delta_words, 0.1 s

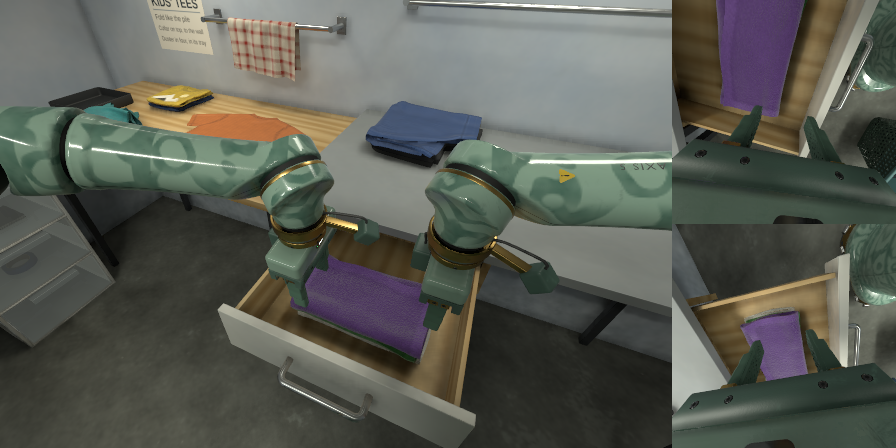R 144 371 273, 6 99 13, -41 15 -90, 60. L -38 386 322, 5 99 13, -41 14 -90, 60. Base. Head 8 40. Camera 1252, 0 64 77, 100 0 0

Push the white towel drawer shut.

R right 12 up 3 near 8 ccw 1 L left 1 down 2 near 17 tipaway 0 close 31 B500500500
